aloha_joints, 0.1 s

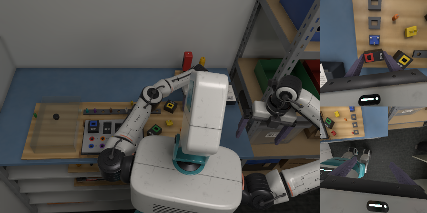R joints 153 57 -98 119 -36 112 -110, 240 -240 1213, 0 0 -100, 0 -100 0, 128. L joints 92 -9 -106 35 105 -82 65, 586 -17 897, 0 0 -100, -38 93 0, 71. Torso joints 358. Base. Camera -352 70 2030, 62 5 -78, 16 -98 7
[1.610, -0.162, -1.846, 0.605, 1.827, -1.440, 1.135, 0.56, 2.673, 1.003, -1.703, 2.071, -0.630, 1.951, -1.920, 1.00, 0.358, 0.000, 0.000, 0.000]

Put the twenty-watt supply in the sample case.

[1.634, -0.148, -1.833, 0.629, 1.829, -1.458, 1.153, 0.48, 2.674, 1.003, -1.702, 2.072, -0.629, 1.951, -1.919, 1.00, 0.358, 0.000, 0.000, 0.000]
